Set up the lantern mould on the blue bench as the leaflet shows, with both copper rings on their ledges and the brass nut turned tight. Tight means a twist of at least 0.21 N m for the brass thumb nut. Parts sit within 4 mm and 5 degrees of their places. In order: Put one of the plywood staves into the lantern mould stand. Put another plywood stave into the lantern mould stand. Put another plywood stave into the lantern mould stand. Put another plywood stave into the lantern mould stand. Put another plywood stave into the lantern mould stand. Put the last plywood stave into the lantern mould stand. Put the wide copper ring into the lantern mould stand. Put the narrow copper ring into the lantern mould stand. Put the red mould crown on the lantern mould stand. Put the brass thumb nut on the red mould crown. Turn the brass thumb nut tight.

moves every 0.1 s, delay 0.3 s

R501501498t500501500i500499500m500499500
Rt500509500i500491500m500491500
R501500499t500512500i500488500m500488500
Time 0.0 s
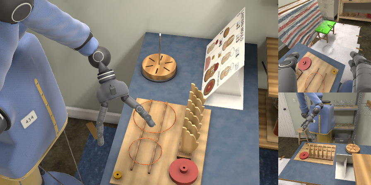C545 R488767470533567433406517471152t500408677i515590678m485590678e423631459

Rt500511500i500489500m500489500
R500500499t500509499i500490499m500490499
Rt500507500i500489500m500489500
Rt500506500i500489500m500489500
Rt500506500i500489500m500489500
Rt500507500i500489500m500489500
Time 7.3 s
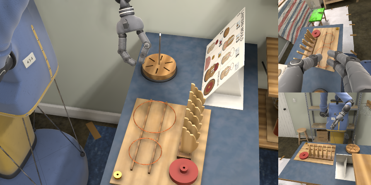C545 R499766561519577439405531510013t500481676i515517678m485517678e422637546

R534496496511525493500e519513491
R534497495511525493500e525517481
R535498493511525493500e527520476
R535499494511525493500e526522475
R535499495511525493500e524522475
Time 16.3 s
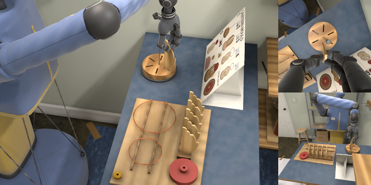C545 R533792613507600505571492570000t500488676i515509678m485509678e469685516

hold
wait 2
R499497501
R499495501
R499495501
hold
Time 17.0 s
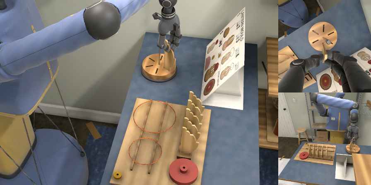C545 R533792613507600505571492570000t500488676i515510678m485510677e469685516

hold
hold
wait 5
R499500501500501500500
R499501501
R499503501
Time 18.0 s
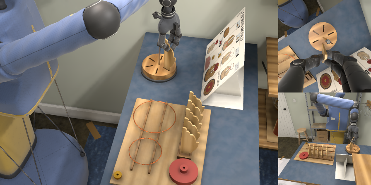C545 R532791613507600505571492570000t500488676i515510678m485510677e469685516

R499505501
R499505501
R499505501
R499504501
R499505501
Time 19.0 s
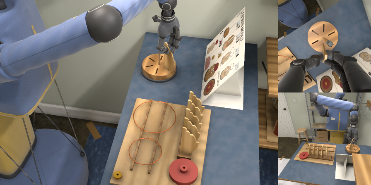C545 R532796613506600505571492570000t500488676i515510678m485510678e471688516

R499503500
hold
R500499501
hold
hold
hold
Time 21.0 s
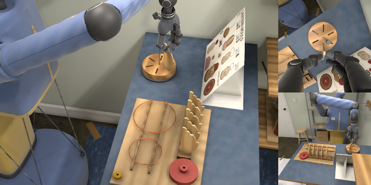C545 R532790613507600505571491570010t500483676i515515678m485515678e470686516

R509485461505493470500t500499500e467486432
R509491458505492466500e460482436
R511496453501491466500e461485443
R514497447496491468500e468497446
R517501442490491480500e477506455
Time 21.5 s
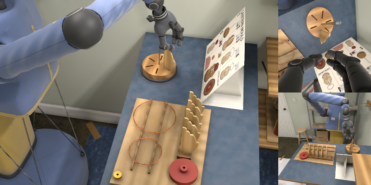C545 R537778599540591514556464575013t500482676i515517678m485517678e458677494

R520502439485491494500e483506466
R521501445484491510500e493507480
R518500455485492523500e504503500
R517500461487493530500e513498521
R516501464489493534500e522497539
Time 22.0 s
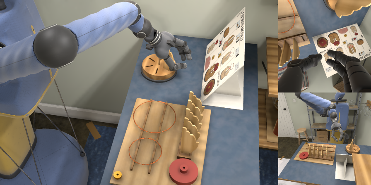C545 R547777569565575512528461588013t500481676i515517678m485517678e442674471

R515503465491493534500e529500550
R515507467494494529500e532505552
R512511472496495522500
R507512483498497512500
R502510494498499505500
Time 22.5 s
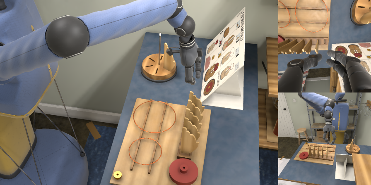C545 R555779548516599502526494596013t500481676i515517678m485517678e449674481

R499506499
R499502502
hold
hold
hold
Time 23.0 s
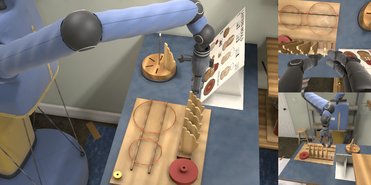C545 R557785541500600499522501597013t500481676i515517678m485517678e457677493

R499509502500499500500
R499519503
R499527504
R500526505
R499523505e509513499
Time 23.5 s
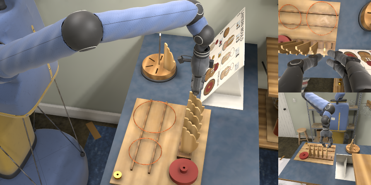C545 R557788541500600499522501598013t500481676i515517678m485517678e457677493

R499516504
R499508503
hold
hold
hold
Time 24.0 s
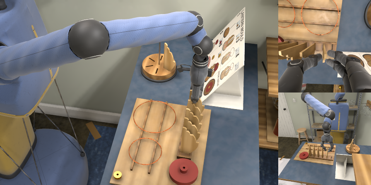C545 R557799543500600499521501598013t500481676i515517678m485517678e461683491

R499498502t500504500i500496500m500496500
hold
R499497501t500504500i500496500m500495500
R499497501t500504500i500495500m500495500
R500495501t500504500m500495500
R500493502t500499500i500495500m500495500
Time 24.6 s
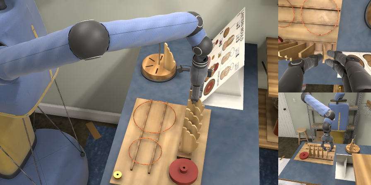C545 R557800543500600499521501598008t500484676i515515678m485514678e461684491

R499487502t500505498i500497498m500496498
R499481504t500515493i500490495m500490495
R498471508500499500500t500525487i500484491m500484491
R496463514500498500500t500526486i500482491m500482491
R492456527501496500500i500481492m500481491e492478522
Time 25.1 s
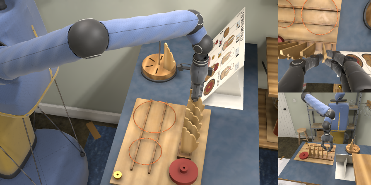C545 R557797543500600499522501598003t500485677i515511678m485510678e461683491

R489454540501495500500t500524487i500482492
R488454549501494500500
R488456552501494500500
R487458551501493500500
R487458551501493500500
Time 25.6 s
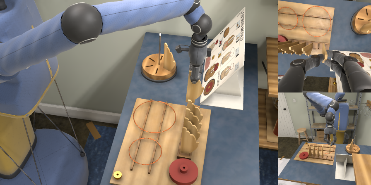C545 R555778553501600500517500599000t500488676i515510677m485510677e456672499

R486458552502493501500e492482540
R486459553502493501500
R486461553501493500500e486480546
R487466553501493500500e485482547
R487474551502493500500e490488541
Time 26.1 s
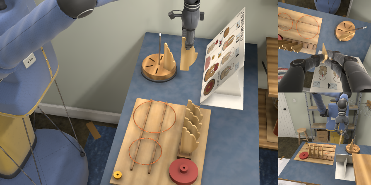C545 R548756580500600503505497600000t500488676i515510677m485510677e451662517

R488484548502494500500
R489497544502494500500
R490509540501495500500
R491523534501495500500
R492534529501495500500
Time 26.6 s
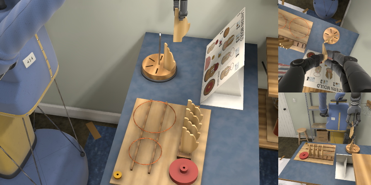C545 R542741607500600505492495600000t500488676i515510677m485510677e445654538

R493546522502495500500
R494554517502494500500
R496560512502494500500
R497559508502495500500
R498553504501496500500
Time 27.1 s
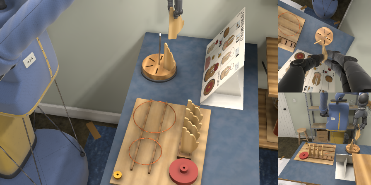C545 R538755623499600506483494598000t500488676i515510677m485510677e452660542

R498543502501497500500
R498530501
R498519500
R499508500
hold
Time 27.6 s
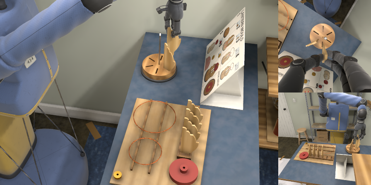C545 R537784627498600508474492596000t500488676i515510677m485510677e464675537

hold
R499499501
hold
R498501499499499499500
R497501498499498499500
R497501499
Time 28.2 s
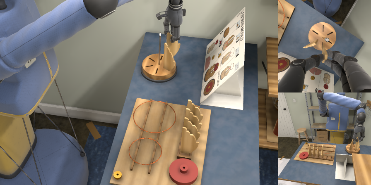C545 R536789627498600508474492596000t500488676i515510677m485510677e467678535

hold
R499500501
hold
hold
R499499500
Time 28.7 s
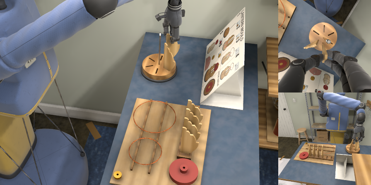C545 R536790627499600507472493596000t500488676i515510677m485510677e466678535

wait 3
R498500501499500500500
R498501500
R498502501
R499504500e501501503
R499505501e502502503
R499504501
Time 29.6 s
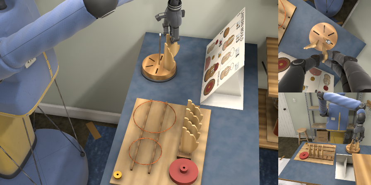C545 R536791627498600507472493596000t500488676i515510677m485510677e466678536

R499504501
R499505500
R499505500
R499504500
R500504500
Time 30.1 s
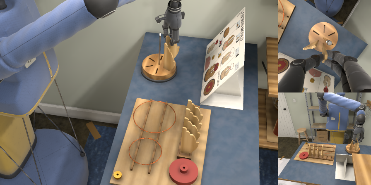C545 R536793627498600506472493596000t500488676i515510677m485510677e467679536

R499505501
R499505501
R499504501
hold
hold
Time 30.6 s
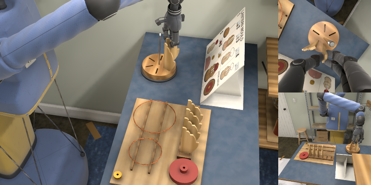C545 R536796626498600507472493596000t500488676i515510677m485510677e468681535

R499500500t500512495i500490496m500490496
R499499500t500500501i500499500m500499500
R499498501t500499500i500501500m500501500
R499498501t500498500i500503500m500503500
R499498501t500497499i500503500m500503500
R499496501
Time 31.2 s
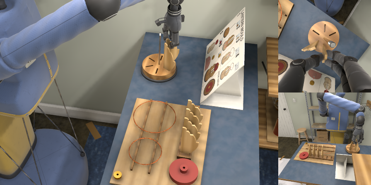C545 R536797626498600507472493596002t500486676i515511678m485510678e468681535

R499487501i500502500m500502500
R499477500t500499500i500502500m500503500
R499467498500501498500t500499501i500502500m500503500
R499462495501502497500t500499501i500502500m500503500e486481493
R500463486503504492500t500499501
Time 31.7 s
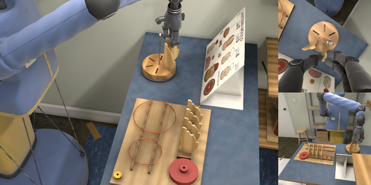C545 R536793627498600507472493596008t500483676i515515678m485514678e468680536

R502468476504505486500t500499500
R503477466506505480500e477481439
R503484461508506476500e474484431
R503488457509507473500e474492426
R504493453509507471500e476501427
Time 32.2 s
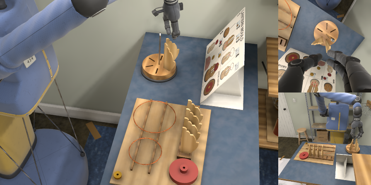C545 R537776619514598510477493597012t500482677i515517678m485517678e460670525

R505498449508508472500e477506433
R507501445507509477500e480509442
R509503443504509484500e484511451
R510504442502509492500e486511459
R510505441500510502500e487509467
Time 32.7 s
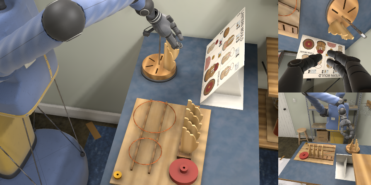C545 R541772595559578519485487598013t500481676i515517678m485517678e446666490

R511504441497510514500e491506479
R513503443496509524500e501509489
R515503445495508532500e516516500
R515505446495508536500
R514507448496508536500
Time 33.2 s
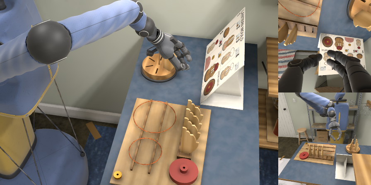C545 R547774563560579509502487599013t500481676i515517678m485517678e438670470

R512508454497507531500
R508511463498506522500
R505513474498504513500
R502513486499502506500
R500509496499501502500e508506508
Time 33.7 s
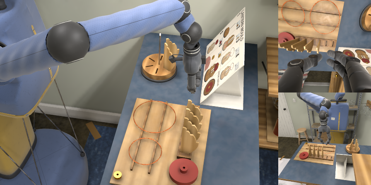C545 R553779535508600500519498598013t500481676i515517678m485517678e449676478

R499504499
R499501502
hold
hold
R500499501
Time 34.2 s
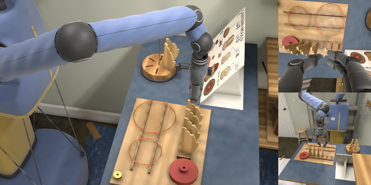C545 R554785529500600499522501598013t500481676i515517678m485517678e454679483

hold
hold
R500508502
R500519502500500501500
R500526503
R500527504
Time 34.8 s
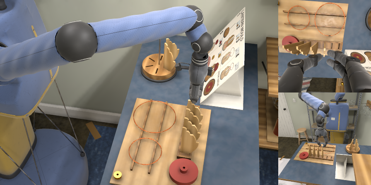C545 R554785529500600499522501598013t500481676i515517678m485517678e454679483

R500522505
R499516504
R499507503
hold
hold
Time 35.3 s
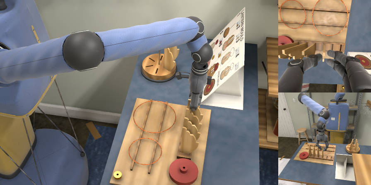C545 R555798530499600499522501598013t500481676i515517678m485517678e458686481

Rt500504500i500497500m500496500
Ri500496500m500495500
R499498502t500504500
R499497502t500504500i500496500m500495500
R499495502t500504500i500496500m500495500
R500492501t500499500i500496500m500495500e500497503
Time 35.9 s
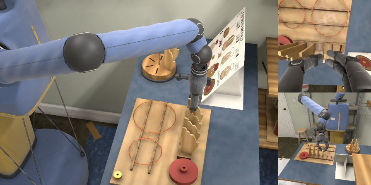C545 R555799531499600499522501598008t500484676i515515678m485515678e459687481

R500487502t500505498i500497499m500496498e499494505
R499481504t500515493i500490495m500490495e498492506
R497471509500498500500t500525487i500484492m500484492e496488509
R496463515500495500500t500526486i500482491m500482491e494483514
R492457528500492500500i500481491m500481490e494479521
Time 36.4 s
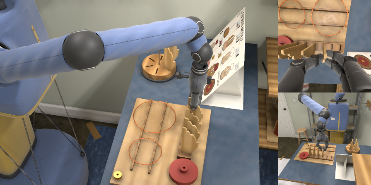C545 R555797531499600499522501598003t500485677i515511678m485510679e458685482

R488456541500489500500m500481491e494477527
R486456550501487500500e494476531
R486459552501486500500e493475535
R486460552501485500500e489470541
R485460552501484501500e487470544
